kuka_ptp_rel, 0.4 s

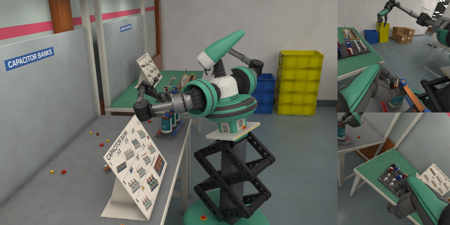R joints 130 81 -99 74 116 -81 -46, 523 -497 223, 1 0 -100, 76 65 1, 16, tips 15 25 124, 15 69 125, 6 44 74, -10 40 66, -21 39 59. L joints 84 39 -69 90 127 -81 -15, 435 33 132, -68 -16 -72, -23 97 0, 2, tips 15 -35 124, 16 -60 125, 7 -44 67, -10 -41 60, -22 -40 54. Torso joints 164. Base. Camera -856 1372 784, 66 -67 -36, -72 -69 -3

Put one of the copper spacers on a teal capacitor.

R: GRIP(16.3)
L: PTP_REL {A1 0.00, A2 0.02, A3 0.01, A4 0.05, A5 0.00, A6 0.01, A7 0.02}
L: GRIP(5.9)
L: SET_thumb({thumb_x 0.0, thumb_y 4.4, thumb_z 0.4})
L: SET_index({index_x -0.1, index_y -5.0, index_z 0.4})
L: SET_middle({middle_x 0.0, middle_y 0.1, middle_z -1.8})
